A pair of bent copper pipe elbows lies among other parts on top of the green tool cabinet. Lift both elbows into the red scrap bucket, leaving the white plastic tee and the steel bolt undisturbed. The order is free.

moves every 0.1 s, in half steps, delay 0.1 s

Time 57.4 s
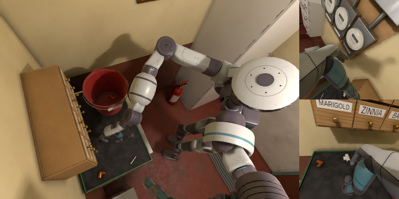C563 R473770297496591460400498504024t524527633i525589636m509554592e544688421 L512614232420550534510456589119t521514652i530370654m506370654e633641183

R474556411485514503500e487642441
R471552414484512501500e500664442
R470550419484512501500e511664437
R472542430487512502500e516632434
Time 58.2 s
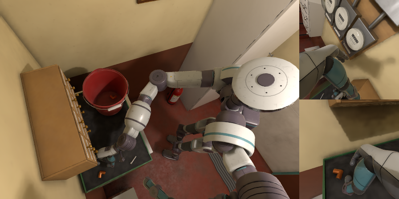C563 R463787266489583445402500519024t524527633i525589636m509554592e545732395 L512614232420550534511456589119t521514652i530370654m506370654e633641183

R495504496498502501500
hold
hold
R497502488t500502500i500498499
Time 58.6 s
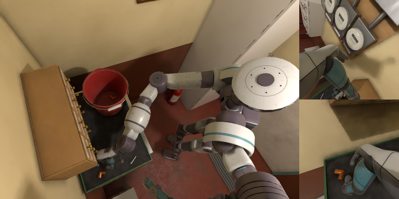C563 R462787265488582445402499520024t524527633i525589636m509554592e545732395 L512614232420550534511456589119t521514652i530370654m506370654e633641183

R494504473t500501500i500499499
R489510462t500502500i500497499m500500499
R486512454t500501500i500499500m500501501
R485518457
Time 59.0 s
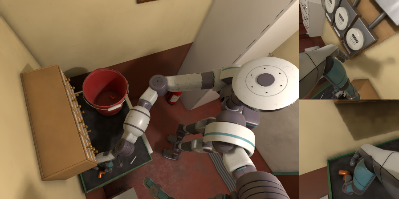C563 R460789258489583445402500519021t524528633i525587635m509554592e545733386 L512614232420550534510456589119t521514652i530370654m506370654e633641183

R490522463t500504499i500497499m500500499
R493526476t500501500i500499500m500499500
R495528486m500499500
R498526494t500503500i500497500m500500499
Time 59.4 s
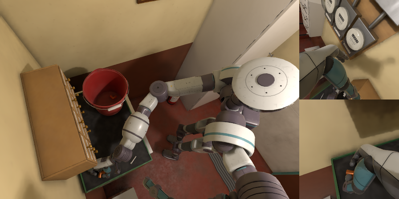C563 R458794252489583445402500519019t524530633i525585635m509554593e546735378 L512614232420550534510456589119t521514652i530370654m506370654e633641183

R499520498t500502501i500498501m500501500
R500512500t500502501i501496501
R500510500t499499500i500496501m500500502
Ri500495500
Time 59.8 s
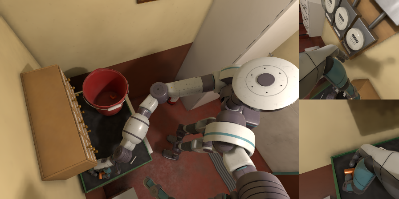C563 R458797252488583445402499520016t525531634i526581636m509555591e547736377 L512614232420550534511456589119t521514652i530370654m506370654e633641183

Ri501495500
Ri501495500
Ri501495500
Ri500495500
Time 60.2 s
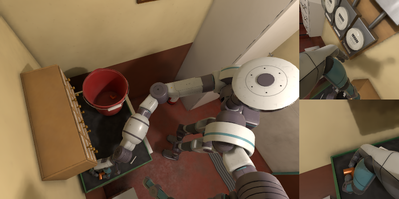C563 R458797252488583445402499520015t525530634i527575636m509554592e547736377 L512614232420550534511456589119t521514652i530370654m506370654e633641183

Rt499501499i500499499
Rt499505499i500497498m500500499
R500500500t499509497i501494496m500500496
R500498500t500510497i502492496
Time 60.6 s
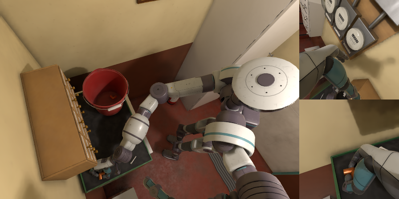C563 R458797252488583445402499520012t525532634i527574635m509555590e547736377 L512614232420550534511456589119t521514652i530370654m506370654e633641183

R498494501i502491496m500500496
R500490500t499505497i501492497m500500496
R501482502t499504498m500500496
R502474503t499501499i500495499m500500496
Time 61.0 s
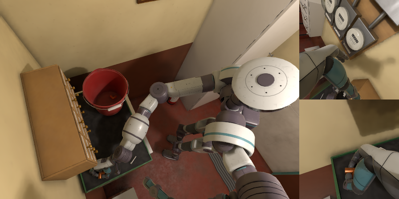C563 R458795252488583445402499520009t525535634i527573635m509555585e546735377 L512614232420550534511456589119t521514652i530370654m506370654e633641183

R504462507m500500496
R507456510i501495498m500500496
R509456513500498500500t500502498m500501497
R509460513
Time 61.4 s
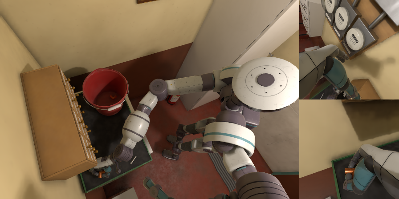C563 R459786254488582445402499519010t525534634i527573635m509555580e544731382 L512614232420550534511456589119t521514652i530370654m506370654e633641183

R506476508
hold
hold
hold
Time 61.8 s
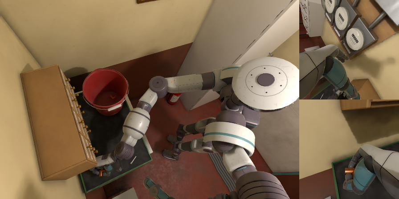C563 R460783255489582445402499519010t525534634i527573635m509556579e544729384 L512614232420550534511456589119t521514652i530370654m506370654e633641183

R507494510498502501500
R517494525497502502500
R530514548495502503500
R538534566494504502500
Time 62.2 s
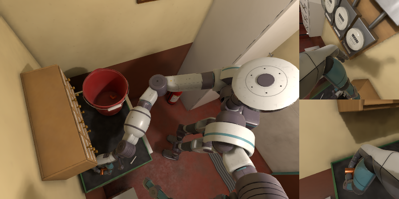C563 R464783260486581443402498520010t525534634i527573635m509556579e544731392 L512614232420549534511456589119t521514652i530370654m506370654e633641183

R542534583496506501500t500504498i501495498m500500499
R541516593496506501500t500505497i501494497
R533482591499506498500i501493497
R524450585502506496500t499506497i501491496
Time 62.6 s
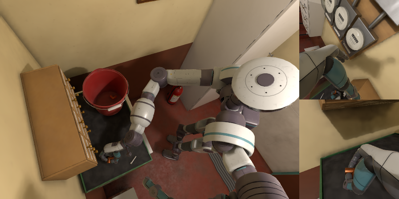C563 R472786279482579442403497526009t525535634i527573635m509556579e548736412 L511614232420550534511456589119t521514652i530370654m506370654e632641183

R513424576504506495500e503454568
R507416570506506494500
R502414564508504494500t500506496
R497410563508504494500
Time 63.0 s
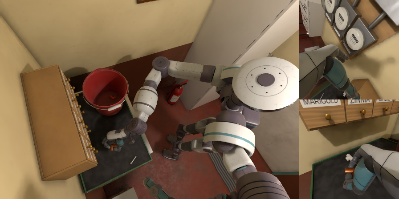C563 R474768295482582445405499530009t525535634i527573635m509556578e549725426 L512614232420549534511456589119t521514652i530370654m506370654e633641183

R495408564507504493500
R493408565507504493500
R492410566508504494500
R488412568507504496500
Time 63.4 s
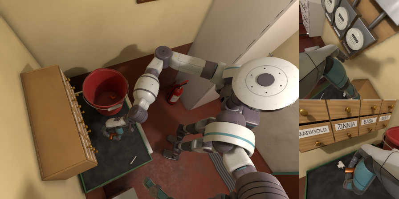C563 R473749309483585450406501534009t525535634i527573635m509556578e550710436 L512614232420550534511456589119t521514652i530370654m506370654e633641183

R486416572506506494500
R483424579506506494500
R481430586507506496500
R479438591507506496500t499505497i501492497
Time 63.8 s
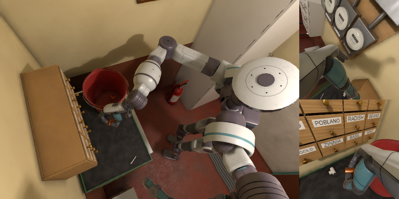C563 R470733326484587454408503538009t525535634i527573635m509556578e554698446 L512614232420550534511456589119t521514652i530370654m506370654e633641183

R478446592505506497500t499504497i501493497
R477456598503506498500t499501498i501495498
R476464601503506498500
R475468602503508498500
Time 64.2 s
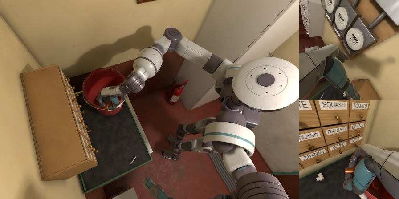C563 R465723348483589457409503542010t525535634i527573636m509556578e561692457 L512614232420550534511456589119t521514652i530370654m506370654e633641183

R473472600502508496500
R475478599501506497500
R480482588502504499500
R482486577502504499500
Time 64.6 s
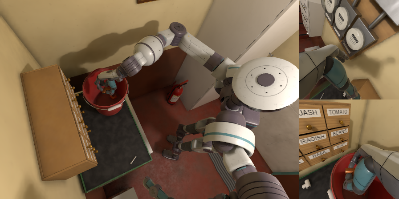C563 R460717369483590459412505546010t525534633i527573636m509556578e568690466 L512614232420550534511456589119t521514652i530370654m506370654e633641183

R484488562502504499500
R488490547500504500500
R492494524
R497498507
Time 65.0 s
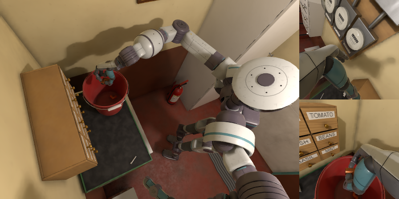C563 R457715379482590459413505549010t525534633i527573635m509556578e571689470 L512614232420550534511456589119t521514652i530370654m506370654e633641183

hold
hold
Re501486502
Re507460503
Re511438502
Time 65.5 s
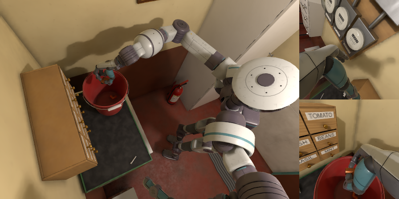C563 R457716379482590459413505549010t525534633i527573635m509556578e572686470 L511614232420550534511456589119t521514652i530370654m506370654e632641183

R502496499e513430498
Rt500503498i501494498e512432497
Rt500504498i501493497e513432494
Rt500505498e510432491
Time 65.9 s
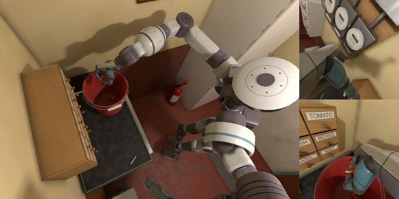C563 R457715379482590459413505549009t525535633i527573636m509556578e574671469 L512614232420550534511456589119t521514652i530370654m506370654e633641183

Rt500506497i502492496e513430487
R500500500t500507496i502491495e510434483
Rt500505496i501492496e513432479
Rt500506496i501491496e510434476
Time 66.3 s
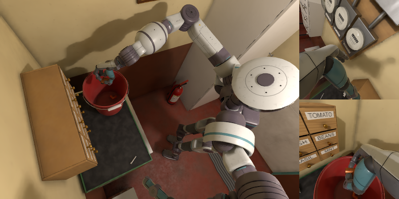C563 R457715379482590459413505549008t525535634i527573635m509556578e577656466 L511614232420550534511456589119t521514652i530370654m506370654e632641183

Rt500505497i501492497e513432472
Rt500506496e510436469
R499496498t500505497e510436464
Rt500506497i502491496e508440461
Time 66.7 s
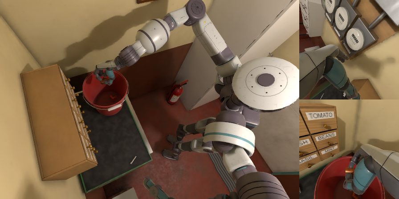C563 R457715379482590459413505549008t526536634i527573636m509556578e579642459 L512614232420550534511456589119t521514652i530370654m506370654e633641183

Rt499503498i501493497e509452470
Rt499504497i501492496
Ri501493497
Rt499501498i501495498
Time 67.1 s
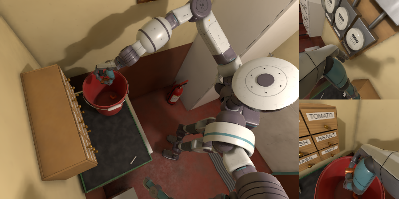C563 R457715379482590460413505549008t525536634i527573636m509556578e580636455 L512614232420550534511456589119t521514652i530370654m506370654e632641183

hold
hold
R502520499501500494500i501496498
R503544501502500489500e484516494
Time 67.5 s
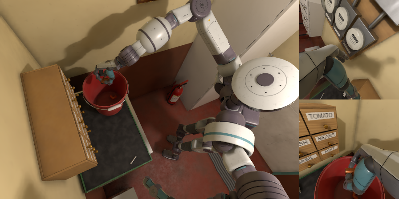C563 R457716379483590460413505549009t525535633i527573636m509556578e580637455 L512614232420550534511456589119t521514652i530370654m506370654e633641183

R501570502502500484500e473526489
R497580502501500480500e467534486
R495592503500500476500e459548486
R496594501502500474500
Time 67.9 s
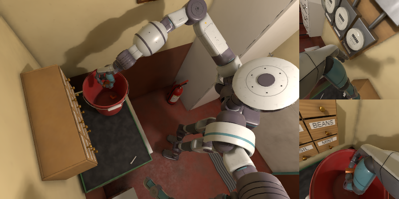C563 R458731379495592460414516549009t525535633i527573635m509556578e572645453 L512614232420550534511456589119t521514652i530370654m506370654e632641183

R496592501503500476500
R496594501503500476500
R496596501504502478500e458556473
R496596501505502479500e458552466
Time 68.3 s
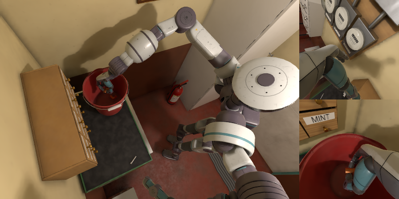C563 R458752380512592462419532549009t525535633i527573635m509556578e563658448 L512614232420550534511456589119t521514652i530370654m506370654e633641183

R497596499508502480500e460568474
R497592499509504482500e465592487
R499590503510504483500t500503498i501495498e469594487
R499582503511504488500t500502498e474570476
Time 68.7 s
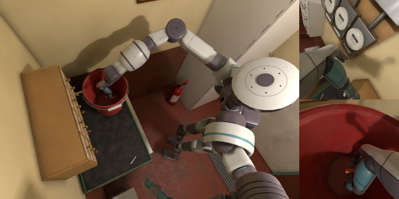C563 R458773380525591466426541553009t525535633i527573635m509556578e555676444 L511614232420550534510456589119t521514652i530370654m506370654e632641183

R501566502510504491500e482554476
R504560499510504493500t500503498e486554483
R504548499508504494500t499502498e487540485
R503534501507502496500t500501499i500497499
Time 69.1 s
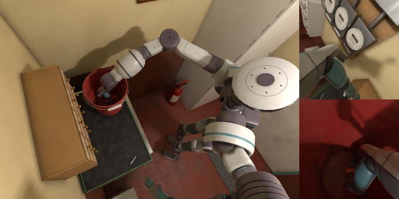C563 R458787380531591472430542558009t525535633i527573635m509556578e551687439 L512614232420550534511456589119t521514652i530370654m506370654e633641183

R501518502i500499500
Rt500499500i500501500
hold
Rt500499500
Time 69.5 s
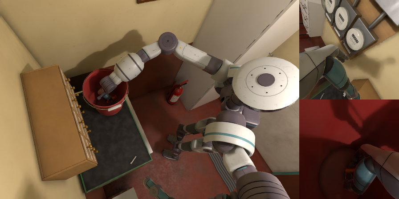C563 R458790381532591473431542560011t525534633i527574636m509556578e551688438 L512614232420550534511456589119t521514652i530370654m506370654e632641183

R499502498t500499500i500501500
Rt500497500i500504500m500500502
Rt499493501i498511500m500499507
Rt499491500i498513499m500500507
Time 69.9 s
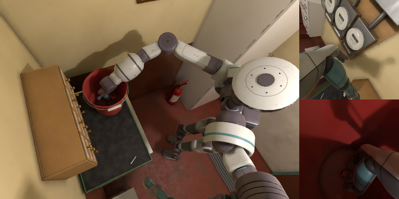C563 R458790381532591474431542560015t525531633i527577636m509556580e551688438 L512614232420550534511456589119t521514652i530370654m506370654e632641183

Rt499493501i498510500m500500507
Rt500498500i499505500m500500507
Rm500499506
Rt500502499
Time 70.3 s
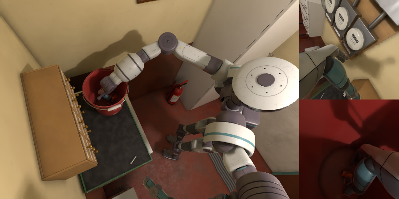C563 R458790381532591474431542560028t524524634i525589635m509555590e551688438 L512614232420550534511456589119t521514652i530370654m506370654e632641183

Rt500502500m500500502
Rt500502500
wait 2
R505478497499500503500
R509452496497498507500
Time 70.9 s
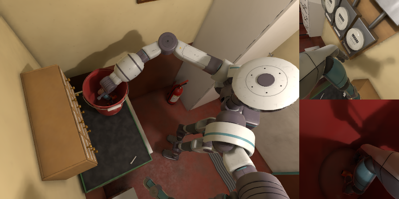C563 R459790381532591474431542560025t524526634i525590635m509555593e551687439 L512614232420550534511456589119t521514652i530370654m506370654e632641183

R512420499497498509500
R516406502495498511500
R517398500493498512500
R518396502493498512500t500499500i500502500e536434536
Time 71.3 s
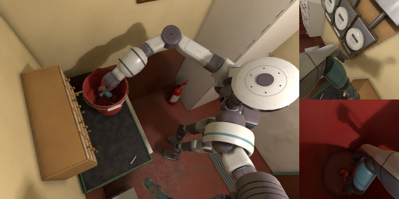C563 R461772380525593472427537558025t524526634i525590635m509555593e557675447 L512614232420549534511456589119t521514652i530370654m506370654e633641183

R518394505495500511500t499495503i499505503
R518394505496498512500t497492509i498508509
R525398505495498513500t495490514i497509514
R531396506493498514500t498492514i498509514
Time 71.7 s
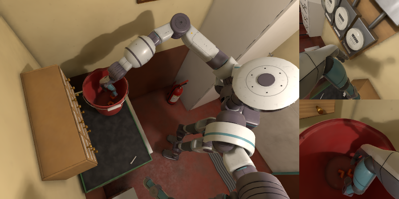C563 R465750381516594469423531556036t522520640i523597643m509555593e567661455 L511614232420550534511456589119t521514652i530370654m506370654e633641183

R541398506493498514500t501492509i499506508e556446544
R551404504495496513500t503489505i500509504
R560410503496496515500t501489502i500511501
R563414501494496516500t502488501i500512501
